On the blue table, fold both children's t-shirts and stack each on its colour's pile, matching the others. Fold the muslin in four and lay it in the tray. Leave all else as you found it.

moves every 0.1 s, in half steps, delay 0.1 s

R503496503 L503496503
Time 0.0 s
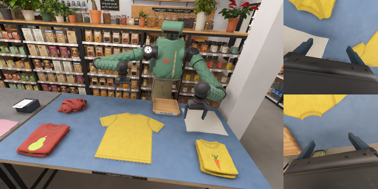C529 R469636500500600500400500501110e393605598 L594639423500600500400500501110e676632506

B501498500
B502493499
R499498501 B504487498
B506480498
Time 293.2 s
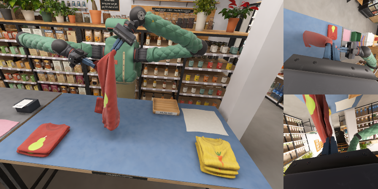C529 R438562438590541483519500598003e286543522 L466539426443575467418449526003e604539497

R490476507501498510500 L506502517486532494500e503522494
R490476507501496510500 L507502518486532494500
R489476506500496508500 L506500517484530496500
R489476506500498508500 L504502516486530497500
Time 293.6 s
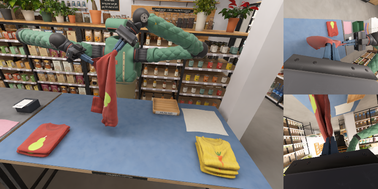C529 R435556438586548486516500599003e287537523 L468540429438574474426457552003e607544498

R490478507503498508500 L504502516487532496500
R492480506503498508500 L504500516486532494500
R492482506501498507500 L506500514486530494500
R490482507500498506500 L506500514486532494500e494514489
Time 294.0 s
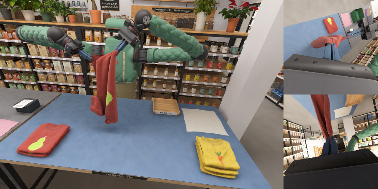C529 R434553439584553487515500599003e288534524 L469541431435574480438464570003e607547498

R490480507500498506500 L504500513486532494500e494514489
R490480507500498508500 L503500514484532496500e494516489
R490482507500496508500 L504500513484532496500
R492484506501496507500 L506498514487530496500
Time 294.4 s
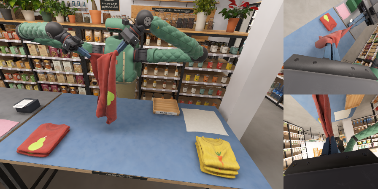C529 R432550440581557489514500599003e289530525 L470542434434574488456475586003e607550497

R493484504500498506500 L504500513487530496500
R492484506500498506500 L503502511486532494500
R493484507501498507500 L503500511486530494500
R493484507501498507500 L503500514486530494500
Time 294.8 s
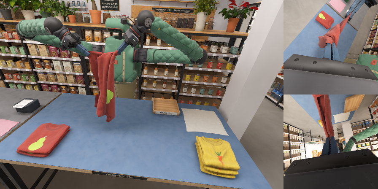C529 R431547440579561491511500599003e290528525 L471542436434575496476485596003e606553495

R493486507500498506500 L503500511487528496500e484504485
R492488506 L501498510490524496500
R493488504500498503500 L503498508490520496500
R494490506501498504500 L501498507491518497500
